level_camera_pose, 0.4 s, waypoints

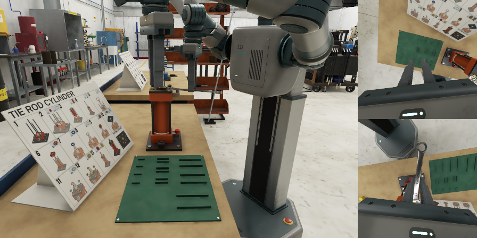R 52 183 892, 0 100 1, -26 1 -96, 17. L -59 112 624, 0 100 0, -40 0 92, 25. Base. Camera 430, 0 33 94, 100 -1 0
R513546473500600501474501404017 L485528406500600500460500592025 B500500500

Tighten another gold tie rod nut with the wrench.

R512545471500600500467500406000
